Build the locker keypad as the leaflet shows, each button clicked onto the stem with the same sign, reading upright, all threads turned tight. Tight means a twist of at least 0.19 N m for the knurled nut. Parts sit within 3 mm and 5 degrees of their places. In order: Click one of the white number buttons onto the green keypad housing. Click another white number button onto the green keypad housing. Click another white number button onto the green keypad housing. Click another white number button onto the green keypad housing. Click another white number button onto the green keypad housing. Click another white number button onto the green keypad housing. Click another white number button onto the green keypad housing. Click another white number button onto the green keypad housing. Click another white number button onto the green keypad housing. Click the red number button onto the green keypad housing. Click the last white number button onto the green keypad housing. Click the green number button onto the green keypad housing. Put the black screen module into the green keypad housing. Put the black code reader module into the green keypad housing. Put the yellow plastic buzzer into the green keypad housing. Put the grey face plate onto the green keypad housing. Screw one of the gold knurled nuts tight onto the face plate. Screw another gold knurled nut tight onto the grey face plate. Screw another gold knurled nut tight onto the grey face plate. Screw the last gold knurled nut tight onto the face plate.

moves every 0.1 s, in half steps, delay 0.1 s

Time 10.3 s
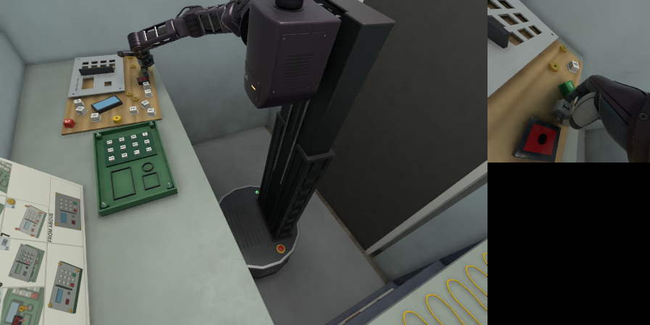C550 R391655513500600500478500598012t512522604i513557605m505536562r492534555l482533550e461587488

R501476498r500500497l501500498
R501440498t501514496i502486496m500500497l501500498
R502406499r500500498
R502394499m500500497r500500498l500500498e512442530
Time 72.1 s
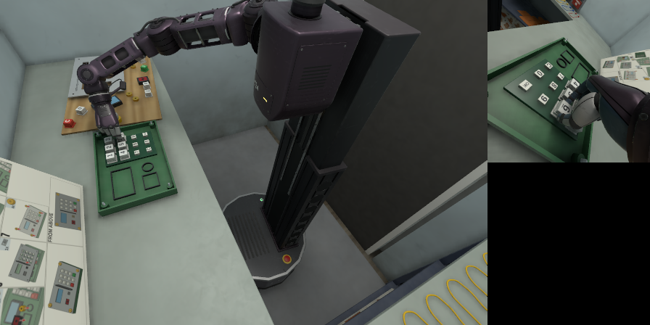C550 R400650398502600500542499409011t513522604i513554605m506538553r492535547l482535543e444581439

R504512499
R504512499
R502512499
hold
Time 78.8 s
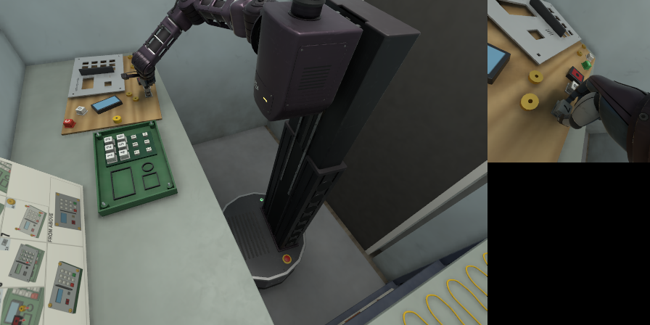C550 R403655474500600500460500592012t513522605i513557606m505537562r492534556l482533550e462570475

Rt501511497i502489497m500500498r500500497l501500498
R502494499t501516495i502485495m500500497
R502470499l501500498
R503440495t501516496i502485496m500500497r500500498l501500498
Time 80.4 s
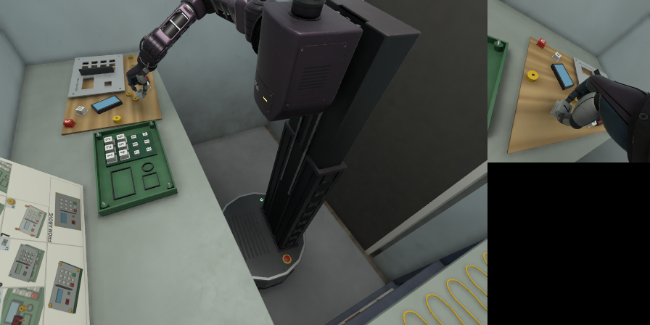C550 R408637445500600500401500513011t513523604i514555605m505538553r492534548l482534543e474564485

R511500435500436500500
R513500434499436498500
R511498437499436498500
R511498437498436501500
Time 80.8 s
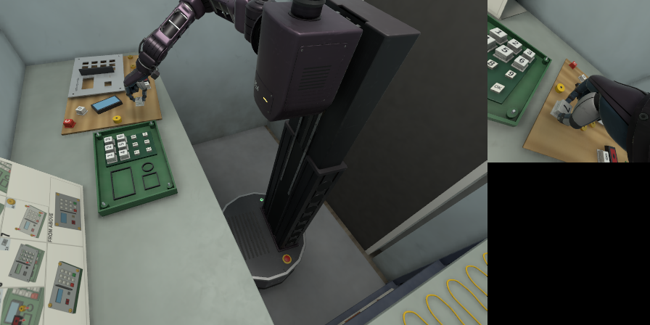C550 R409637434500600500403500476011t513523604i514555605m505538553r491535547l482535543e473563485

R511500435498436501500
R511500437500436500500
R509500435500436500500
R511498435500436500500
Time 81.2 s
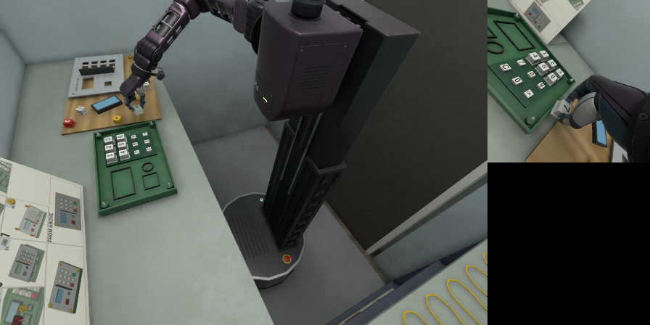C550 R411637420500600500426500433011t513523604i514555605m505538553r491535547l482535543e467562480

R511498435500436500500
R511498437500436500500t503515495r500501499
R513500436500434500500
R515500434500434500500
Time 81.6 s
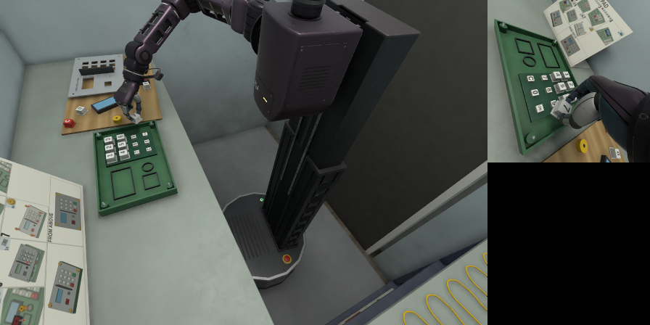C550 R413637408500600500461500408011t514523604i514555605m505538553r491536547l482535543e459562473

R513498434500436500500
R511498435500436500500
R511500437500436500500
R513502436498436501500
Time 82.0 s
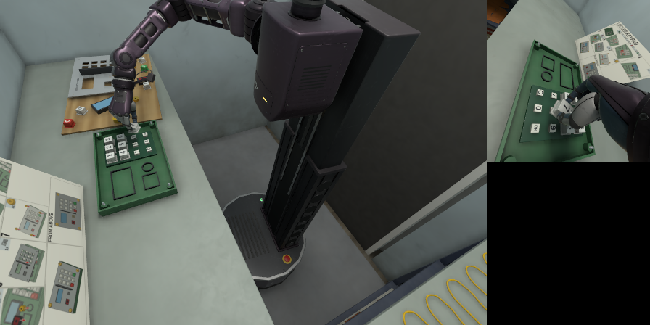C550 R415637395500600501503501400011t514523604i514555605m505538553r491536547l482535542e452566463

R513510436498436499500
R513520440500442500500
R508540460500462500500e475528439
R504554484
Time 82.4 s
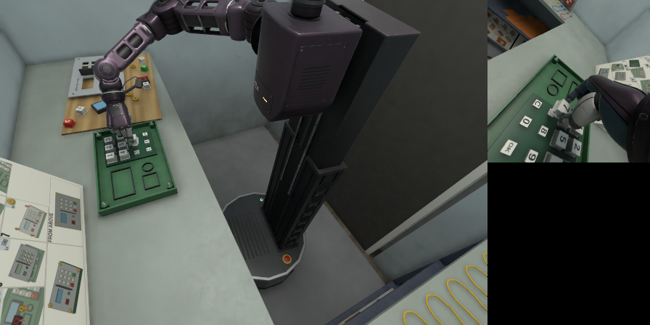C550 R417640385501600500537500407011t514523604i514555605m505538553r491536547l482535542e446571453

R502548499
R502528501501500502500
R502510499
hold
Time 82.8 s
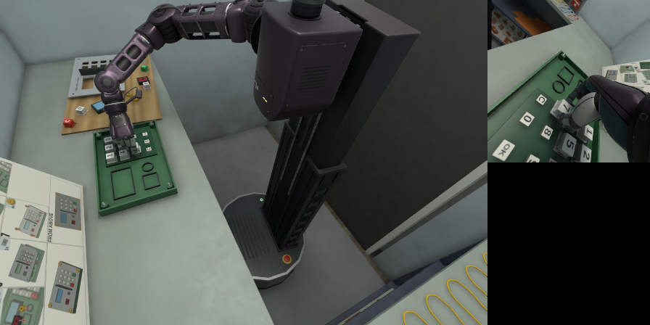C550 R417648385501600500540499409011t514523604i514555605m505538553r491536547l482535542e445575448

hold
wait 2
R501500498
R503502497
R503506497
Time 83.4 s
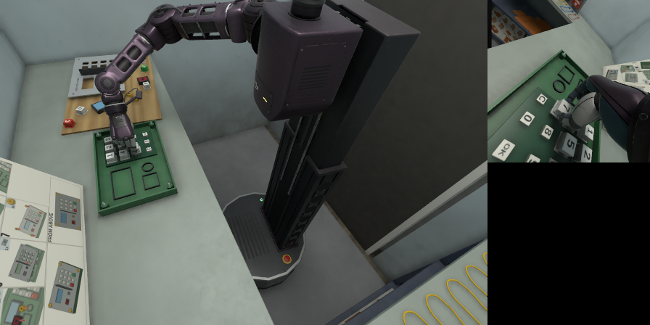C550 R417648384500600500540500408011t514523604i514555605m505538553r491536547l482535542e445576448

R504508499
R502510499
R502512499499500502500
R501514498
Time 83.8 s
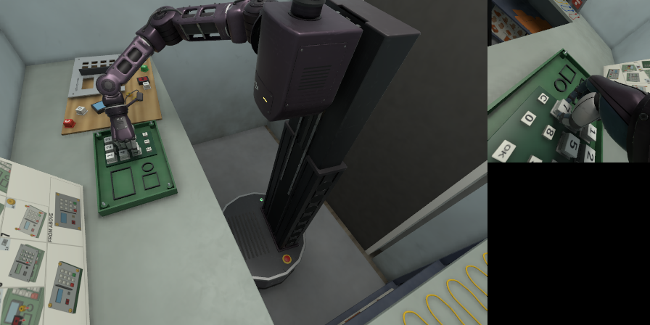C550 R417651384500600500540500408011t514523604i514555605m505538553r491536547l482535542e445577447

R502514499t500515496
R502512499
R502512499
R501510498
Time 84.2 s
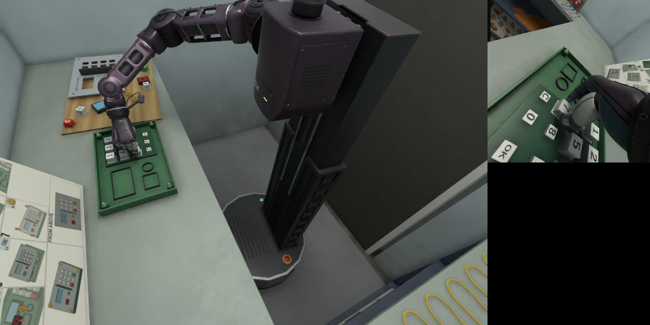C550 R417652384499600499540499408011t514523604i514555605m505538553r491536547l482535542e445578447

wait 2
R502506499t500508498i500493498
R502502499500500500500t500501500i500500501
R502498499t500498500i500502500
R502492499t500497500i501503500
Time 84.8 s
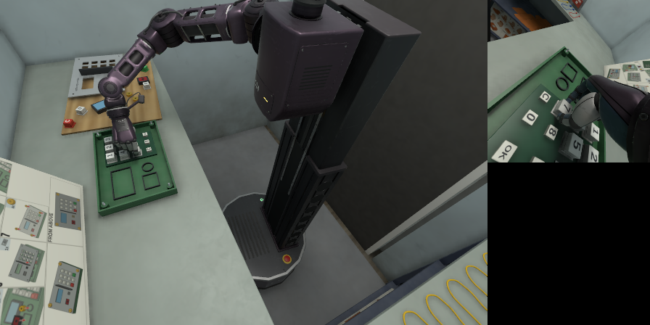C550 R417652384499600499540499408012t514522604i513556606m505538553r491536547l482535542e445578448

R502468499
R501440502500504500500
R495426520500520500500t500499500i500501500m500499503r500500501l500499502e507450542
R489430543500538500500i499501500m500500505r500498505
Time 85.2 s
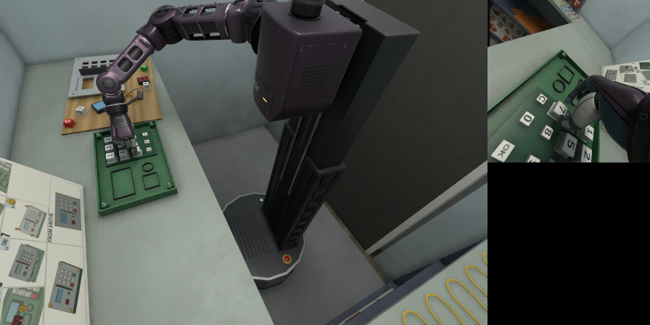C550 R417647385499600499539499408016t514519604i514558605m505538553r491536547l482535542e445575450

R483454559500554500500t499499500m500500505r500499504l500499505
R483480565502560499500i499501500m500500505r500499506l501499503
R481496566502562499500m500500504
R481498566500564500500m500499504r500499504l500500501
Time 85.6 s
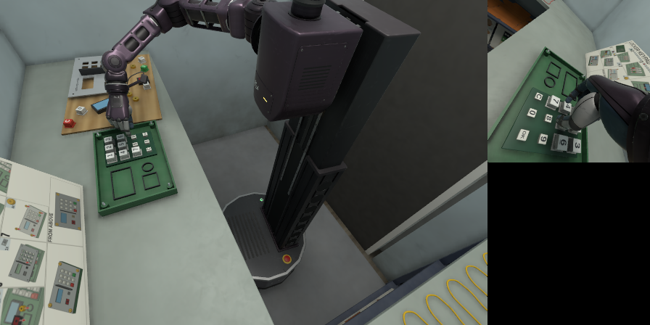C550 R413637396499600500504500400017t513519604i513560605m505537559r492534552l482533547e452566465

R481498566500564500500m500500502r500500502l500500501e534478547
R481498566500562500500e532476541
R479500566500562500500r500500501l500500501e528478534
R479500566500562500500m500500501l500500501e532486535
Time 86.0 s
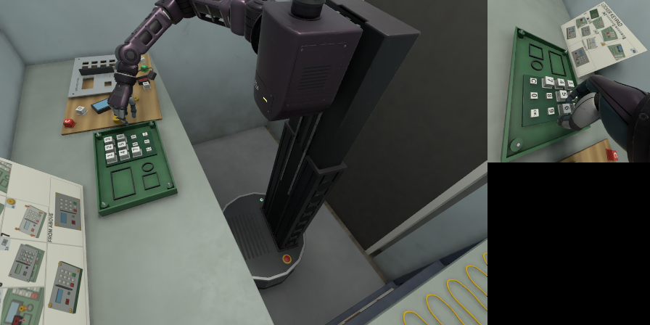C550 R410637408499600500467500406017t513519604i513560605m505537562r492534555l482533548e458563471

R481500566499562498500l500500501e534494534
R481498566499562498500l501500501e533502530
R484498554500552500500l501500501
R489498536501538502500
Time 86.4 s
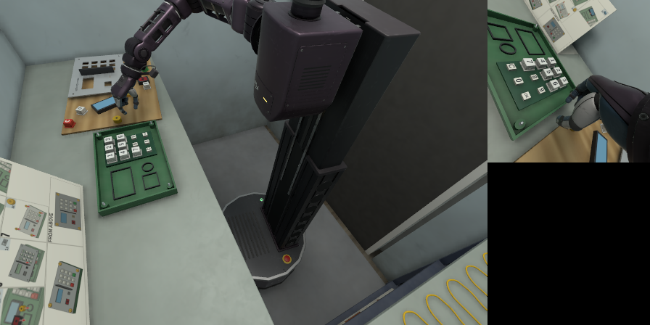C550 R405637423500600500428500430017t513519604i513560605m505537563r492534556l482533549e465562479

R495500518l500500501
R497500505500508500500
hold
hold
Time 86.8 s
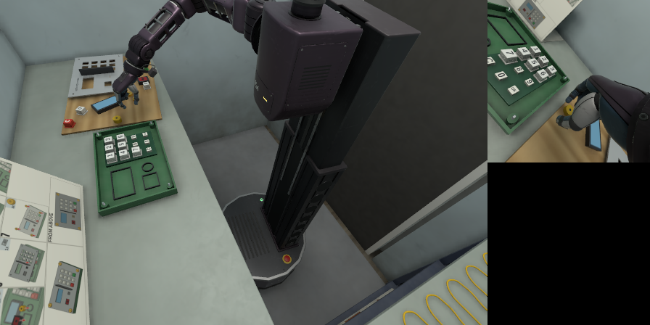C550 R404637426500600500420500440017t513519604i513560605m505537563r492534556l482533550e466562480

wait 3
R503500497
R503500497502500499500
hold
hold
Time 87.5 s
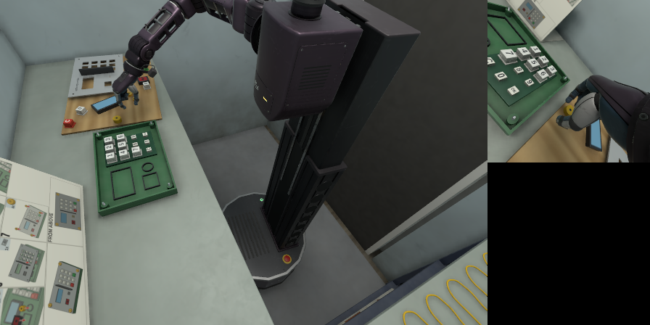C550 R404637426500600500420500440017t513519604i513560605m505537563r492534556l482533550e466562479

hold
B500494498
B500484493
B501471488
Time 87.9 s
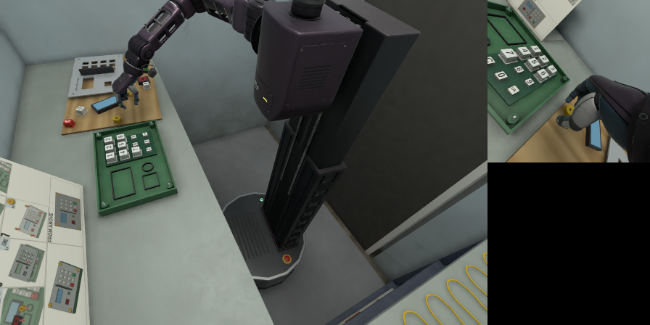C550 R404637426500600501420501440017t513519604i513560605m505537563r492534556l482533550e466562480

B501461484
B501453482
B500447479
B501446478
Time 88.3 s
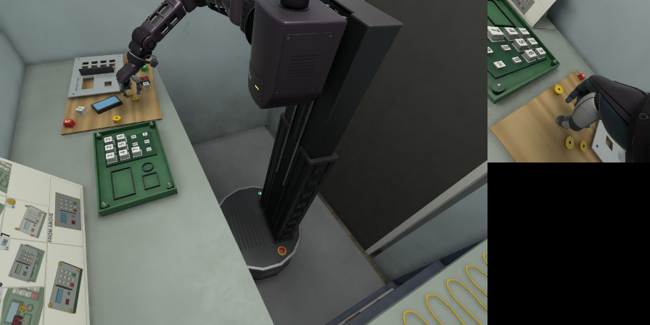C550 R400638450500600500417500444017t513519604i513560605m505537563r492534556l482533550e465562504

B501447479
B501452481
B500459484
B500469487
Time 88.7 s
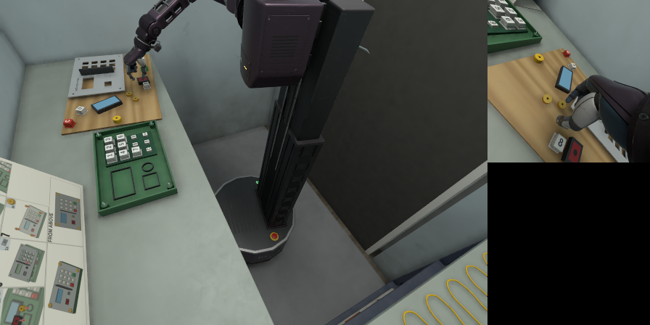C550 R397638479500600500414500449017t513519604i513560605m505537563r492534556l482533550e465562527

B500480491
hold
hold
hold
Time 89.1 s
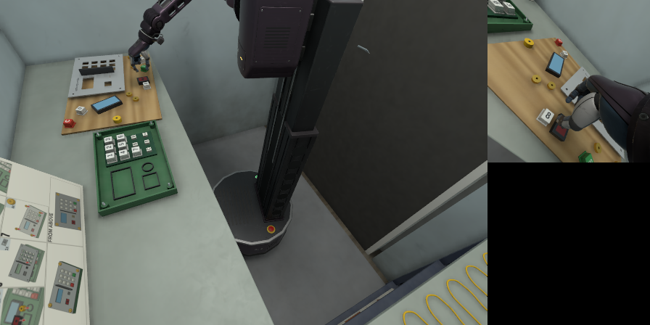C550 R397637489500600500413500451017t513519604i513560605m505537563r492534556l482533550e466562533

hold
hold
hold
hold
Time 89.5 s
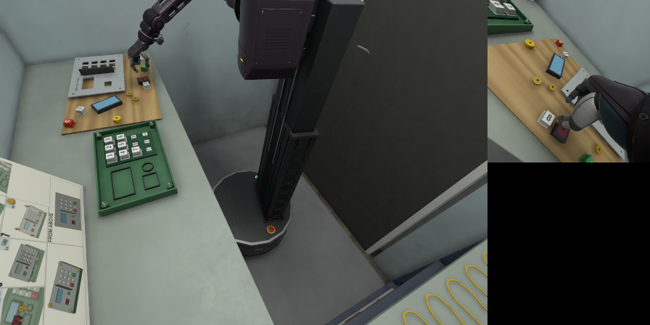C550 R397637488500600500413500451017t513519604i513560605m505537563r492534556l482533550e466562533

hold
hold
hold
R502502499t500498500i500502500
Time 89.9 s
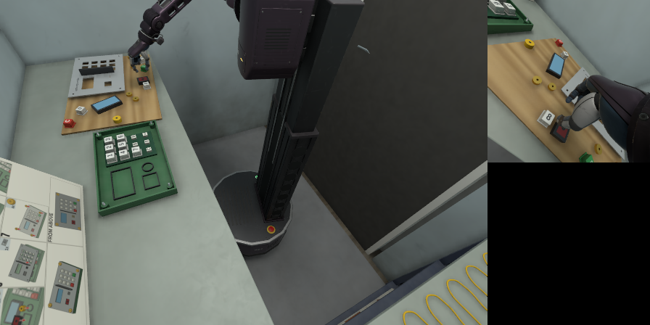C550 R397637488500600500413500451017t513519604i513560605m505537563r492534556l482533550e466562533

R502518499t500497500i500503500
R502536501500502500500
R502556501
R502566501
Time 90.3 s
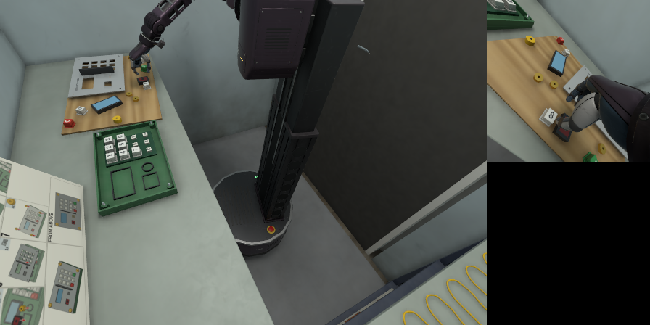C550 R397644489500600500413500451021t513516604i513563605m505537563r492534556l482533550e464564532

R502562499
R502550499
R502532499
R502518499
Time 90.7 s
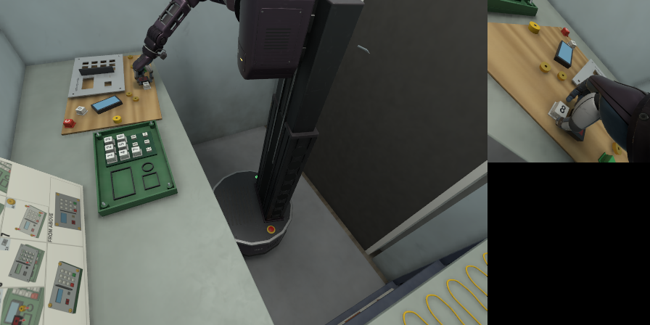C550 R397653489501600500413501451021t513516604i513563605m505537563r492534556l482533550e462568530

R501506498501502502500
hold
hold
hold
